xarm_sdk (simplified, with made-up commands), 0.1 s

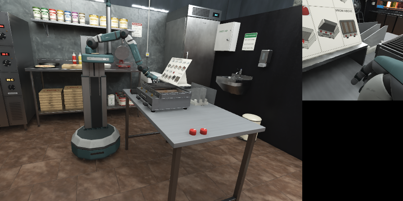R 289 628 885, -28 48 -83, 86 51 0, 39, tips 15 10 124, 15 84 125, 7 44 74. Base. Camera 1885 -1 1205, -90 33 -29, 33 94 6
arm.set_servo_cartesian([288.9, 628.4, 885.3, -179.8, -34.0, 120.3])
arm.set_gripper_position(341)
arm.move_thumb(14.7, 10.1, 124.3)
arm.move_index(14.9, 83.6, 125.5)
arm.move_middle(6.6, 43.8, 74.5)
base.move(0.0, 0.0, 0.0)

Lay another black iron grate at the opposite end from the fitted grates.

arm.set_servo_cartesian([288.4, 628.5, 885.7, -179.9, -34.0, 120.2])
arm.set_gripper_position(344)
arm.move_thumb(14.9, 9.9, 124.3)
arm.move_index(14.9, 83.8, 125.5)
arm.move_middle(6.6, 43.8, 74.6)
base.move(-16.9, 0.3, -2.6)
